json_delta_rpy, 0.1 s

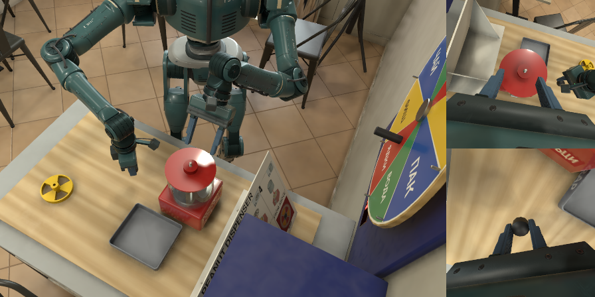R 504 -247 100, -1 0 -100, 98 19 -1, 31. L 569 -31 314, 52 -27 -81, -48 -88 -1, 62. Base. Camera 1078 -46 1037, -56 8 -82, 5 100 6

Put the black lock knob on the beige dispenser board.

{"right": {"position": {"x": -0.6, "y": -1.4, "z": -16.7}, "rotation": {"roll": 0.0, "pitch": 0.1, "yaw": -0.4}, "grip": 0.00}, "left": {"position": {"x": 1.7, "y": -3.0, "z": -3.1}, "rotation": {"roll": 0.2, "pitch": 0.4, "yaw": 0.4}}}
